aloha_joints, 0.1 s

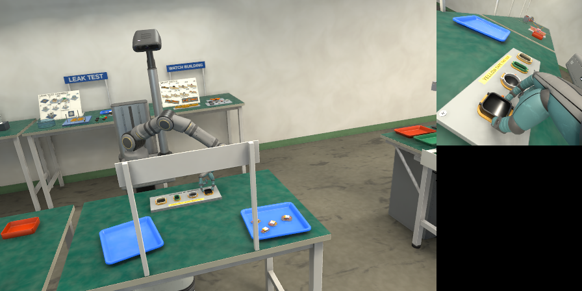R joints -50 56 19 77 132 -87 3, 364 327 28, 39 -3 -92, -1 -100 3, 22, tips 14 15 104, 13 62 105, 6 37 53. Torso joints 576. Base. Camera 1790 105 777, -92 19 -34, 23 97 -9
[-0.877, 0.982, 0.340, 1.335, 2.299, -1.520, 0.058, 0.28, 0.014, 0.015, 0.104, 0.013, 0.062, 0.105, 0.006, 0.037, 0.053, 0.576, 0.000, 0.000, 0.000]

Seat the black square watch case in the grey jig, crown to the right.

[-0.877, 0.982, 0.340, 1.333, 2.299, -1.522, 0.056, 0.32, 0.013, 0.013, 0.104, 0.013, 0.064, 0.105, 0.006, 0.038, 0.053, 0.576, 0.000, 0.000, 0.000]
